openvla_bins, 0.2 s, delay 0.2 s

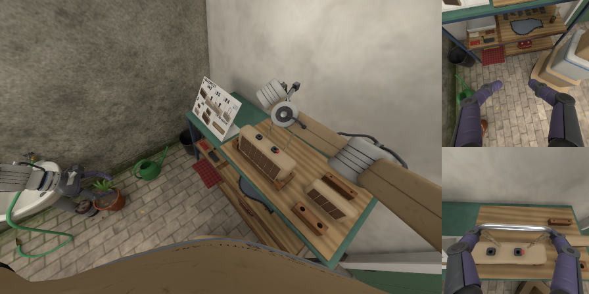R 284 -134 615, 59 8 80, 59 64 -49, 112, tips 0 -65 147, 0 63 147. L -441 150 581, 50 29 81, 47 70 -54, 45, tips 0 31 146, 0 -31 146. Base. Head 2 52. Camera 1588, 0 -61 -79

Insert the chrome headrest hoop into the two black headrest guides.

120 125 130 128 128 128 196 128 128 128 128 128 128 128 128 128 128 128 128 93 128 128 128 128 128 128 128 128 128 128 128
